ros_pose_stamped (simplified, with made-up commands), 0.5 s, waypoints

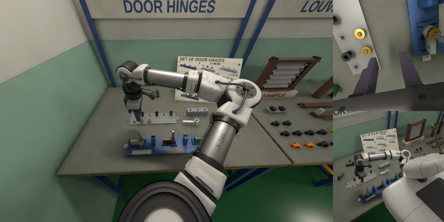R 637 115 122, 0 0 -100, -100 0 0, 35. Base. Camera 252 -4 519, 72 -3 -69, -4 -100 0
pose: {position: {x: 0.6366, y: 0.1147, z: 0.1219}, orientation: {x: 0.707, y: -0.707, z: -0.001, w: 0.001}}
gripper: {position: 0.0345}
base: {forward: 0.0000, left: 0.0000, turn_left: 0.000}

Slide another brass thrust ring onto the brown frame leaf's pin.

pose: {position: {x: 0.6935, y: 0.1210, z: 0.0583}, orientation: {x: 0.707, y: -0.707, z: 0.003, w: -0.004}}
base: {forward: -0.0001, left: -0.0001, turn_left: 0.000}
